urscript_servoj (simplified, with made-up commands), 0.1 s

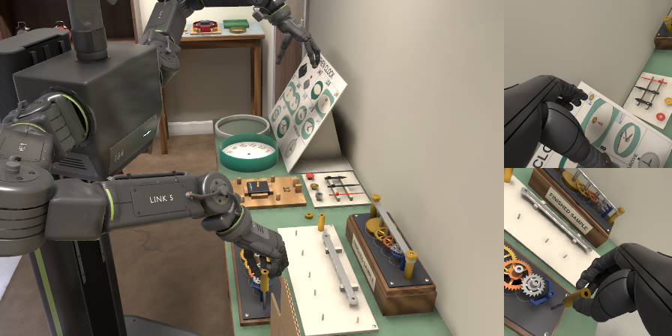R joints 108 59 -122 125 55 -45 57, 477 -174 108, 0 0 -100, 91 42 0, 9, tips 13 28 104, 20 49 105, 5 51 105, -8 34 51, -18 34 46. L joints 46 117 -29 121 105 -61 18, 380 424 313, 0 0 -100, -100 0 0, 81, tips 13 10 103, 18 -89 104, 3 -90 105, -11 -90 102, -24 -88 86. Torso joints 698. Base. Camera 674 -824 694, -28 83 -48, 95 32 0
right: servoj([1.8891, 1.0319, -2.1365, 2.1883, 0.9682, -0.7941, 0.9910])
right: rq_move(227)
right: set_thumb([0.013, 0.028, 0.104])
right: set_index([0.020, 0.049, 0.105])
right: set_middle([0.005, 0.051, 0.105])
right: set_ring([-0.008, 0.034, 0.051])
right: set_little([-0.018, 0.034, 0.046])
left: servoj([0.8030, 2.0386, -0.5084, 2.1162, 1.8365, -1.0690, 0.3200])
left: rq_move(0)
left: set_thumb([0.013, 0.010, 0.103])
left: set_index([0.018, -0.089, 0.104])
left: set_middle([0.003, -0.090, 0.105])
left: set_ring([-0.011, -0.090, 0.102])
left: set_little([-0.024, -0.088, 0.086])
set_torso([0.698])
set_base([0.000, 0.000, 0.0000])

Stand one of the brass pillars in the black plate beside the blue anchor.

right: servoj([1.8668, 1.0293, -2.1380, 2.1842, 0.9392, -0.7864, 1.0064])
right: rq_move(255)
right: set_thumb([0.013, 0.032, 0.103])
right: set_index([0.020, 0.048, 0.104])
right: set_middle([0.005, 0.049, 0.105])
right: set_ring([-0.008, 0.034, 0.052])
right: set_little([-0.017, 0.034, 0.046])
set_base([0.000, 0.000, -0.0001])
